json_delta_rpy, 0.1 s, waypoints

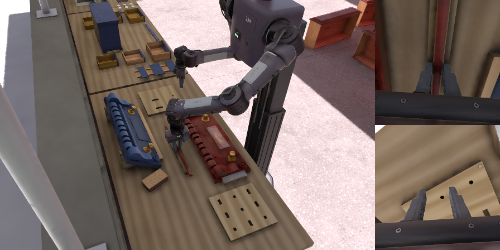R 291 -340 104, -1 0 -100, 44 90 0, 37. L 477 78 32, 0 0 -100, 100 -1 0, 16. Base. Camera 827 1035 1137, -28 -68 -68, -93 38 1

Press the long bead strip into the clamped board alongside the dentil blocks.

{"right": {"position": {"x": 0.0, "y": 0.8, "z": 0.3}, "rotation": {"roll": 0.0, "pitch": 0.0, "yaw": 0.1}}, "left": {"position": {"x": 0.1, "y": -0.4, "z": 0.3}, "rotation": {"roll": -0.1, "pitch": -0.5, "yaw": 0.3}, "grip": 0.00}, "base": {"forward": 0.0, "left": -0.2, "turn_left": 0.0}}
